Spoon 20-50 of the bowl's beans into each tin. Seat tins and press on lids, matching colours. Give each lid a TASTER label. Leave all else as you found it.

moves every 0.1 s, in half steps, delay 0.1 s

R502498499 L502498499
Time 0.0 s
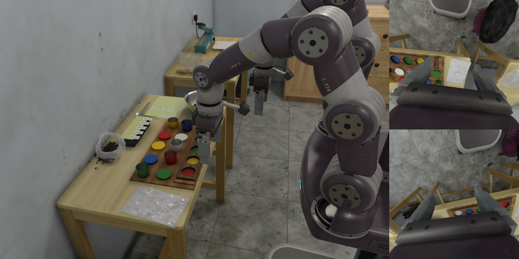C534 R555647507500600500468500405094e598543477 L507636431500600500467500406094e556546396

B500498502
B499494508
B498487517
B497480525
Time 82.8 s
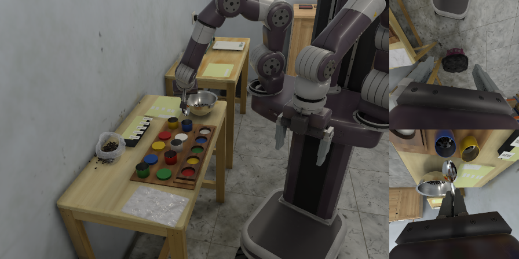C534 R483653550494576564400499492009e526551516 L560622408500600500578500437094e610533442

R510482539489534504500
R510488539488534502500
R509490537490534501500
R509490537490534503500
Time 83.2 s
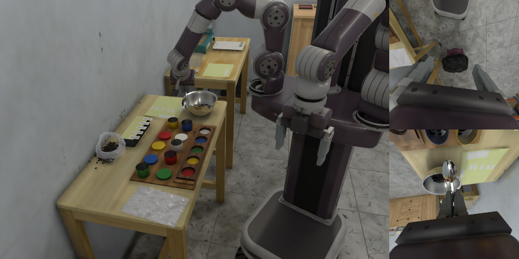C534 R485650558508582557402498518009e524549521 L560622408500600500578500437094e610533442

R509490535489534504500
R512490534489534504500
R514492533490532503500
R519494534490532503500
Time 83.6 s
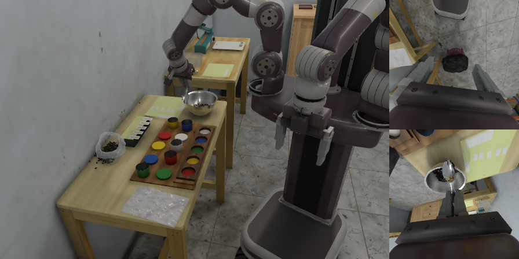C534 R487649567521587544411498545009e523549528 L559622408500600500578500437094e610533442

R523496533491534505500
R528498531491534505500
R535500533491534505500e500492534 Le500502500
R545506532491532505500
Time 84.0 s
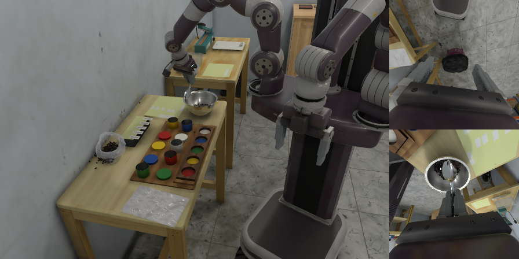C534 R494649574527591531426499567009e523548535 L559622408500600500578500437094e610533442

R551510530493530504500
R552510526495528504500
R534504515497516503500
R514500506
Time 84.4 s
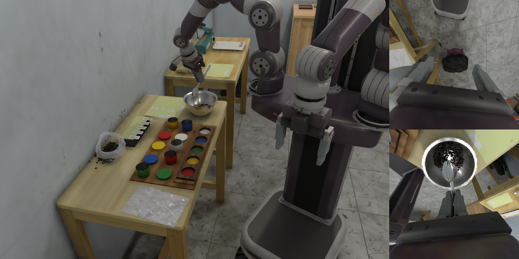C534 R502651579529593523437500578009e526548540 L560622408500600500578500437094e610533442

hold
hold
hold
R502498499500502500500
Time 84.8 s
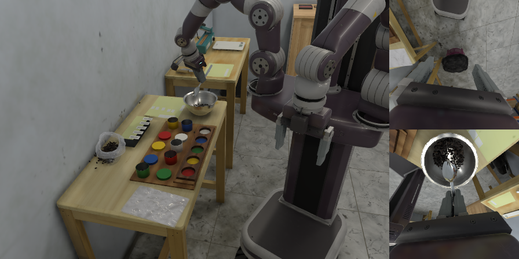C534 R502651579529593523437500578009e526548540 L559622408500600500578500437094e610533442

hold
hold
R518512503505500496500
R536526508508500491500
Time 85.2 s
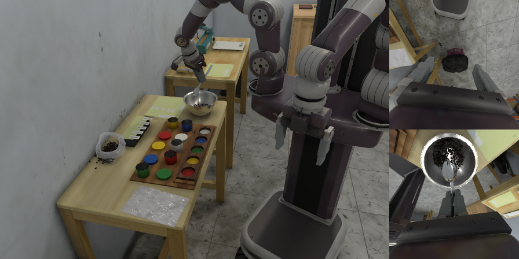C534 R504652580531592524438500578009e526548540 L560622408500600500578500437094e610533442

R550536512511498488500
R552542513512498486500
R538546507515500481500
R521550500517500480500
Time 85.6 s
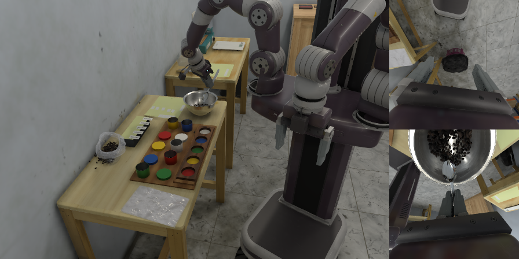C534 R513662582541585532438501578009e522555543 L560622408500600500578500437094e610533442

R505548494513500488500
R496542493
R491528492495498506500
R491516492490498514500
